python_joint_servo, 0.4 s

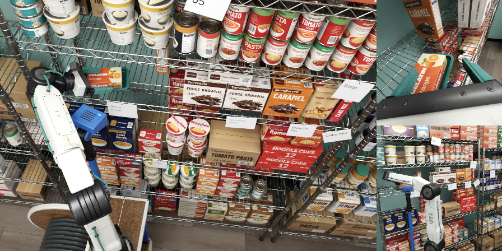R joints -124 -5 87 -66 90 82, 159 443 1464, 73 56 -40, 60 -80 -1, 100. Camera 496 -381 2378, 0 59 -81, 99 9 7
arm.servo_j([-2.170, -0.090, 1.519, -1.153, 1.578, 1.432])
arm.gripper.move(0.100)

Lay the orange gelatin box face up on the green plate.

arm.servo_j([-2.308, -0.390, 1.759, -1.040, 1.277, 1.193])
